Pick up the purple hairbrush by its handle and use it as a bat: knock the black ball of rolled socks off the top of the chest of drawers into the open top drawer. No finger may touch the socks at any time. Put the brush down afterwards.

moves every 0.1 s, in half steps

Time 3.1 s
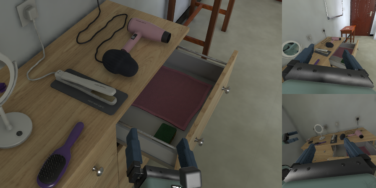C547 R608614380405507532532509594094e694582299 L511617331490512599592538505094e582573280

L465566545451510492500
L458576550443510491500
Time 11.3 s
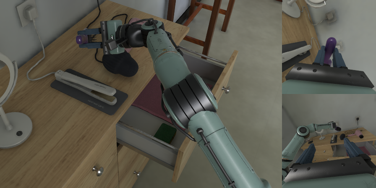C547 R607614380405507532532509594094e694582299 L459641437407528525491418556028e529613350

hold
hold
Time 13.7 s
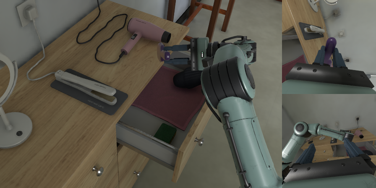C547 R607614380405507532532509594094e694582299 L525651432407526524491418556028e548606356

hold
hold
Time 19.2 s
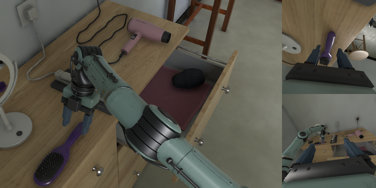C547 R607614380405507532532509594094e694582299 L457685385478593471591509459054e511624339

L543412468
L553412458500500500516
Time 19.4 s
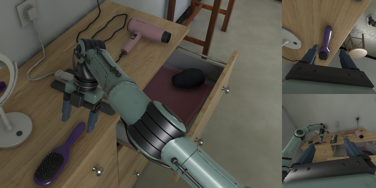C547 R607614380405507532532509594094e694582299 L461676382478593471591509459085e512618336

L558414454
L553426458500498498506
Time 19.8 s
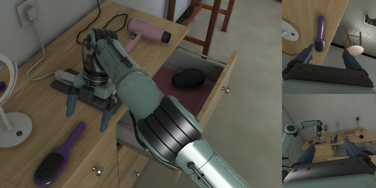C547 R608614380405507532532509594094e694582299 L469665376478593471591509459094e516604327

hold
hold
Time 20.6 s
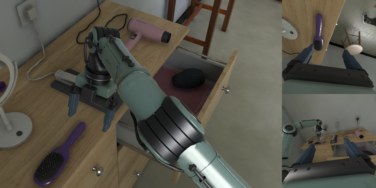C547 R607614380405507532532509594094e694582299 L470663375478593471591508459094e516602325

hold
hold
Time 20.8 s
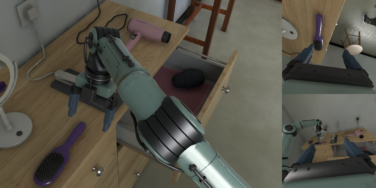C547 R607614380405507532532509594094e694582299 L470663375478593471591508459094e516602325

done
